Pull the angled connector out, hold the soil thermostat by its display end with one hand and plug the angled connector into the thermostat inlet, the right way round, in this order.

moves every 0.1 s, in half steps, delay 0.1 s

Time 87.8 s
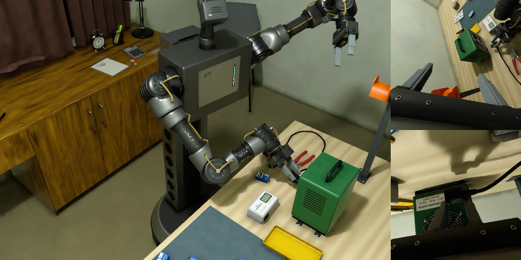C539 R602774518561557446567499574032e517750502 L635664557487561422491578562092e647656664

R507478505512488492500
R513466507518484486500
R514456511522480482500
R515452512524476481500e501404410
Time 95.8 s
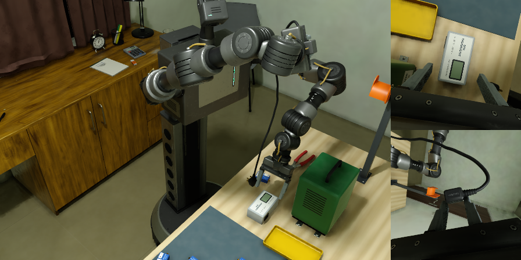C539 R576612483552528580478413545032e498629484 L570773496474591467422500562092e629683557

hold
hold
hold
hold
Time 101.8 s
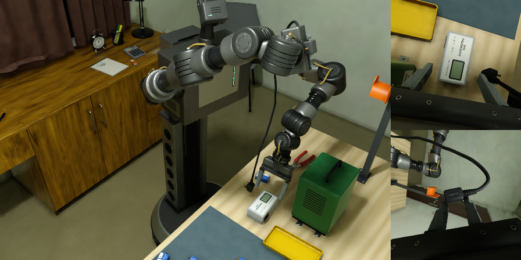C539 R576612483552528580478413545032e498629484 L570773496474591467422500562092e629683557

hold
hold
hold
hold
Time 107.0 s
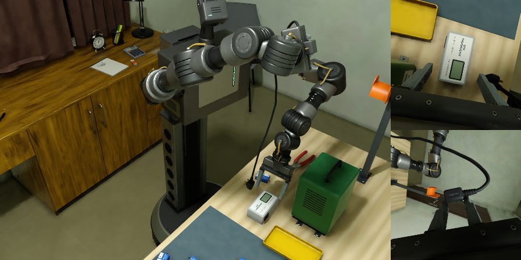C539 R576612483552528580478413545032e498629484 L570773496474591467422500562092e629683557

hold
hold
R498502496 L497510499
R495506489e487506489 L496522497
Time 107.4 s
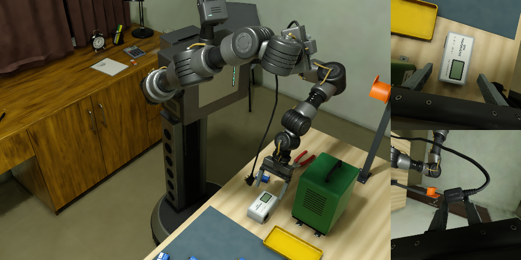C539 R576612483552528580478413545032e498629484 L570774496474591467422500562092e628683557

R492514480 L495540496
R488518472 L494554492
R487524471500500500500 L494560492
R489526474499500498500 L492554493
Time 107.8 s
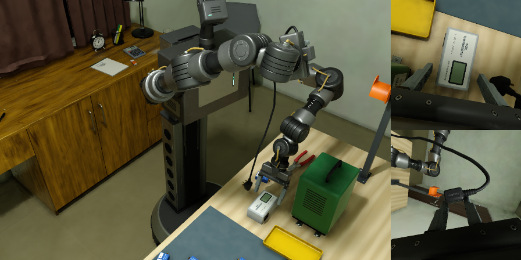C539 R574615479552528580478413545032e496630481 L569782495474591467422500562092e627688556

R491536482495496496500 L495542496
R495548489495494494500 L496532497
R495556494493492490500 L496524497
R496562497490490489500 L498516496500500500460
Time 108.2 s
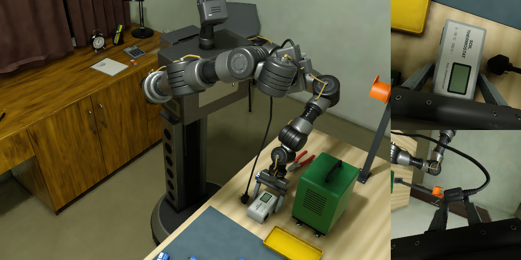C539 R573623475551529581474415547032e493634477 L568790494474591467422500562092e625695555

R495562498489488488500 L499508498500500500460
R492558497488486486500 L500502500500500500460
R488552499485484483500 L501498502500500500460
R482548500484482481500 L501498502500500500460
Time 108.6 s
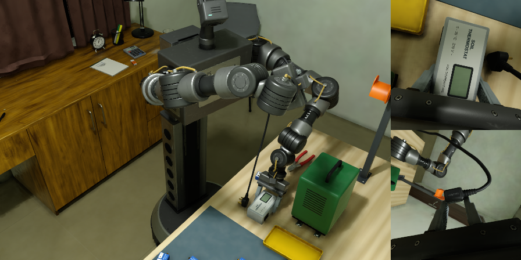C539 R572636474546531583460424551032e487640471 L568791494474591467422500562070e624697554

R480546501483480480500 L500498500500500500490
R478546500483480480500 L498498501500500500490
R478544500481482481500 L498492501500500500490
R478544500480482479500 L500486500
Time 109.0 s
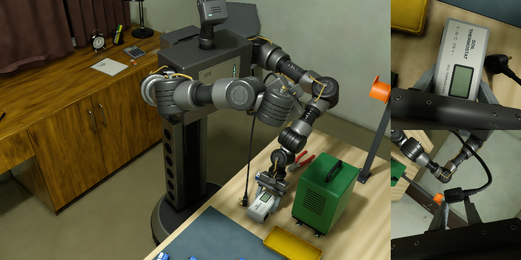C539 R568645474540535584444437553032e483643468 L568791494474591468422500562070e624697554

R479544499480480479500 L500472500
R479544499483480480500 L500462500
R479544499483480480500 L501446502498502501500
R479546499482480478500 L501434502498506501500
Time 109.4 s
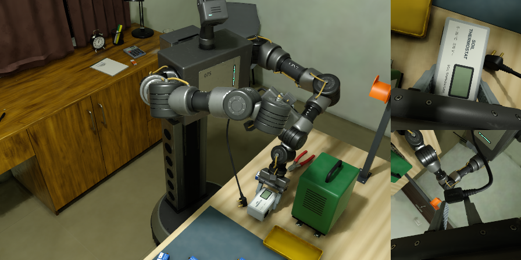C539 R564653474535540585430451552032e480644467 L568786493474591467422500562070e625694554

R479546499480480479500 L500420504501514502500e508438507
R479546499480480479500 L502410504501520502500e510428511
R479544499481482481500 L505402506500528500500e510422515
R479544499483482480500 L506394508500534500500e506418517
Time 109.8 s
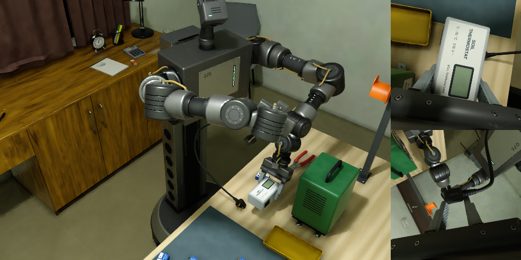C539 R560663474530547583416471546032e476644465 L568768494469591471430500572070e627679557

R479546499483480480500 L505390509500540500500e503418519
R480546497480480479500 L508388507500542500500e499418521
R480544497480482479500 L508392503500542500500e494424519
R481542498483482480500 L506396499501542502500e484428513
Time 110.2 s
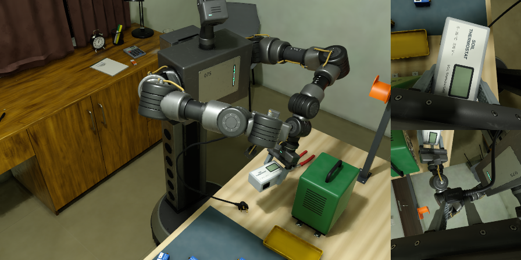C539 R556671473527552581409487539032e474644465 L569749496464591479449500586070e628667559

R484534499486486485500 L505398493501542502500e471428506
R490524498490490489500 L505404488500540500500
R495512498495494494500 L506408486498540501500
L505410484498542501500
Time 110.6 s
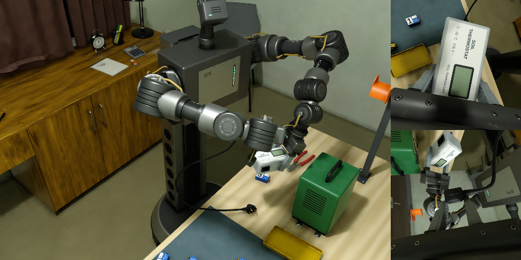C539 R554677473525557579405500530032e471642466 L571728494459591492479499598070e621650561

L508410485500542500500
L507410483500540500500
L505410484500540500500
L505414484500540500500
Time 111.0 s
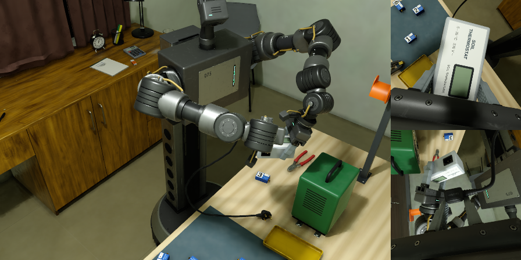C539 R554678473525557579405500530032e472642466 L572711491457590503507500600070e607639558

L504424487500536500500
L506436490500530500500
L505454493500520500500
L503468496500514500500
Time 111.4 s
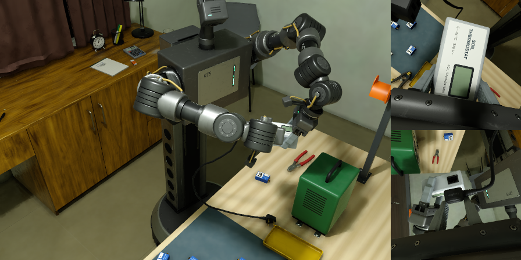C539 R554678473525557579405500530032e472642466 L573698488459591512528500596070e593634555

L502484499
hold
hold
hold
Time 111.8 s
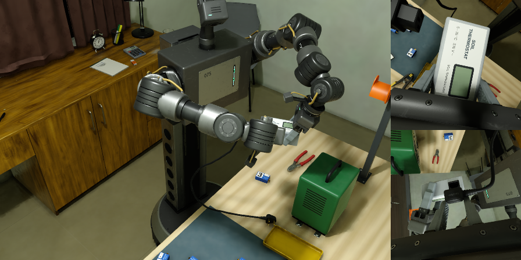C539 R554678473525557579405500530032e472642466 L573696488460591513530500595070e591634554

hold
hold
R499498503
hold
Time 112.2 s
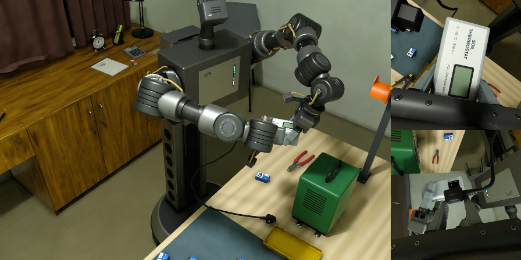C539 R554677473525557579405500530032e471642466 L573696488460591513530500595070e591634554

hold
hold
R501506502
R502514504
R503528505
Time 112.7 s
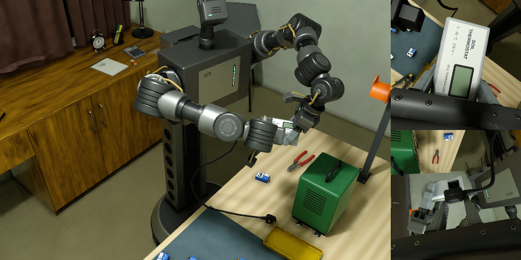C539 R554679473525557579405500530032e471642466 L573696488460591513530500595070e591634554

R504538507
R504542512
R504536512
R504524512
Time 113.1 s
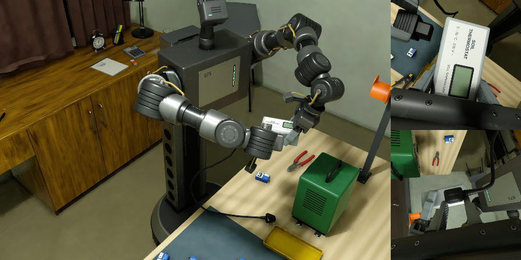C539 R555686475525556579405500530032e472644465 L573696488460591513530500595070e591634554

R504512512
R503504510
R502500508
hold
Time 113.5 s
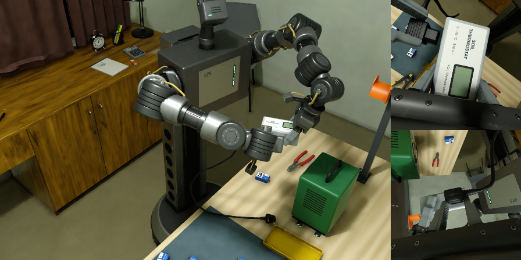C539 R555688477525557579405500530032e472644465 L573696488460591513530500595070e591634554

hold
hold
hold
R500500504
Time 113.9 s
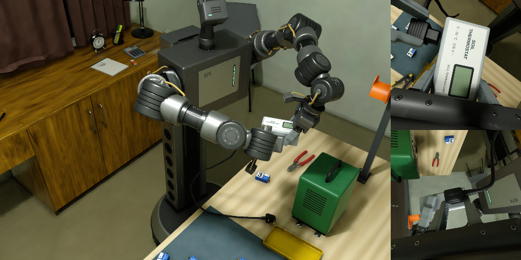C539 R555688477525557579405500530032e472644465 L573696488460591513530500595070e591634554

R502500508500502500500
R503500510
R502500508
R502498508 L500498500
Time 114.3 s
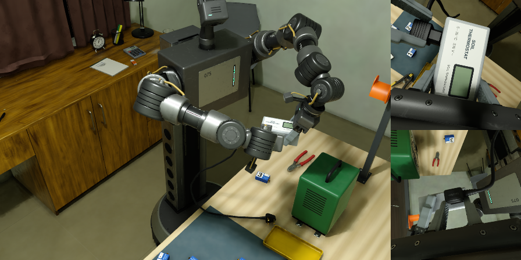C539 R556688478525557578405500531032e471643466 L573696488460591513530500595070e591634554

R503496505 L499498498501498502500
R503496505502500499500
R502498508
R503500510
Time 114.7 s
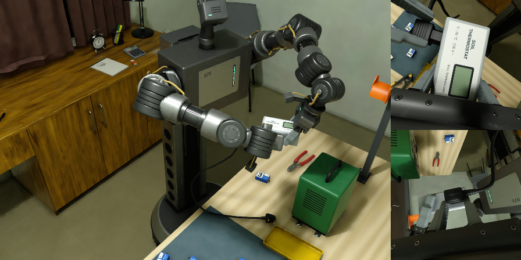C539 R556688478526557578405500531032e471643466 L574696488459590514530499595070e591634554

hold
hold
R504500512 L497498495498496501500
R506500515 L496498493498494501500
R506500520 L495498491
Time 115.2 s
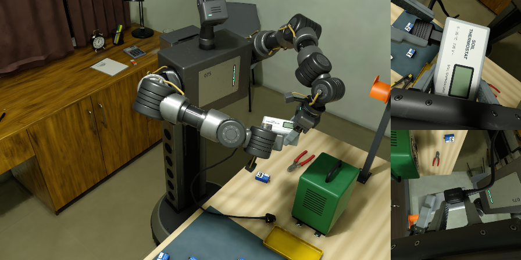C539 R556688479526557578405500532032e471643466 L574696488459590514531499595070e591634554

R507500523 L495496489498492501500
R507500528 L494496488498490501500
R509500531505496497500 L493496486498486501500
R512502532 L491496482498484501500
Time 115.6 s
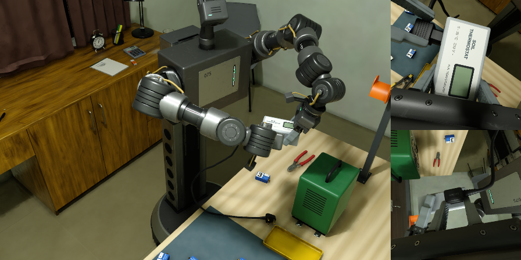C539 R556688480526557578405500532033e471642466 L574696488459590514531500595070e591635554

R510504524505498497500 L493496486498484501500
R510502524 L494496483498484501500
R509502527 L494496483499482503500
R511502530 L494494483497482504500
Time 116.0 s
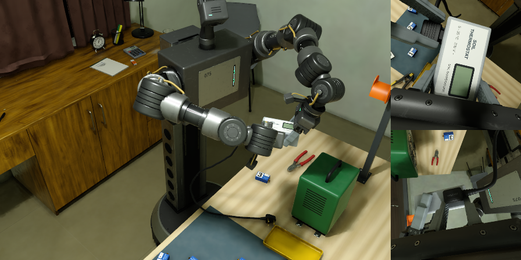C539 R557688481525556579405500531032e471643466 L573696487459590512528500596070e591635554

R511504530505500497500 L493494486496482502500
R511504530
hold
hold
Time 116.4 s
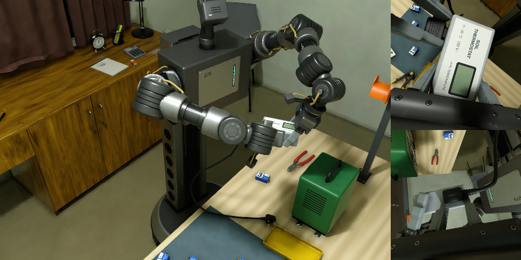C539 R557687482526556579405499532032e470643466 L574696487459590511525500597072e592635554

R511506526
hold
hold
hold
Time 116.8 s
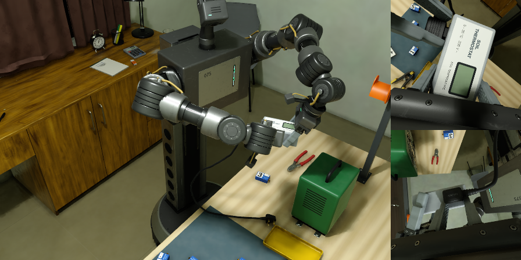C539 R557687483526556579405500532032e470643466 L574696487459590511525500597072e592635554

L488494486499486503500
L487494484
R511506526 L489494483499484503500
R512506528
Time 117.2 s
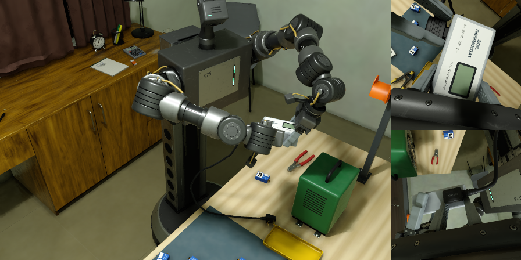C539 R557687483526556579405499532032e470643466 L574696487459590511525500597072e592635554

hold
hold
hold
hold
